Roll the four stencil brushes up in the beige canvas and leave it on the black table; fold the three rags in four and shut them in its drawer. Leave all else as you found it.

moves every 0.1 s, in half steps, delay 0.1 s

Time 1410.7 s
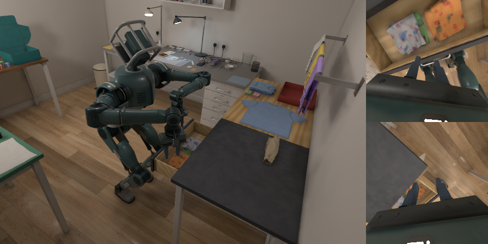C534 R500669433500600500409500459044e424616431 L507696526513599494408510463034e546635588

L479504509501532491500
L476504510503532490500
L472506512503532490500
L471508513503532490500
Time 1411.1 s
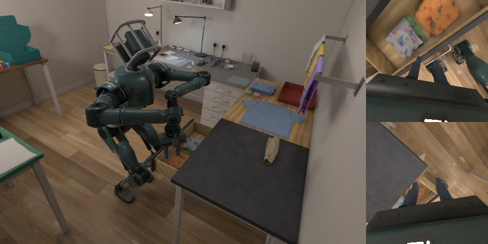C534 R500669433500600500409500459044e424616431 L502697528519598490402517488030e545634585

L471508513504532488500
L471508513505532489500
L472510515504532491500
L475514514503532490500
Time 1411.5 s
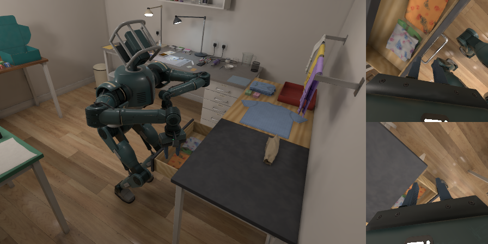C534 R499669433500600500409500459044e424616431 L496699531524596488404526512030e543633579

L479516509504532488497
L483518507504532488500
L489524505503530490500
L493540503501522488500e487512471
